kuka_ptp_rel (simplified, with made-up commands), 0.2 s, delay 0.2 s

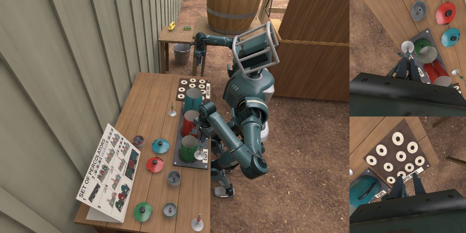R joints 126 91 -108 116 -82 107 -131, 329 -430 221, -1 0 -100, -39 -92 1, 26. L joints 121 87 -90 128 -69 113 -91, 285 359 273, 1 1 -100, 70 -72 0, 7. Torso joints 370. Base. Camera 347 1012 1103, 8 -69 -72, -99 -12 0

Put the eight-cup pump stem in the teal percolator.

R: PTP_REL {A1 0.03, A2 0.03, A3 0.03, A4 0.06, A5 0.01, A6 0.04, A7 0.04}
L: PTP_REL {A1 1.12, A2 -8.72, A3 2.26, A4 -1.91, A5 4.77, A6 -1.00, A7 7.43}
L: GRIP(0.4)
